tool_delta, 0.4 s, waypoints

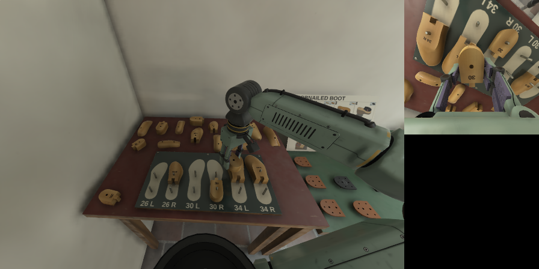R 107 400 326, 1 100 1, -88 1 -48, 47. Base. Camera 1351, 0 65 76, 100 0 0

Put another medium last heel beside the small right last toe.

R492636505499500560490 B500500500
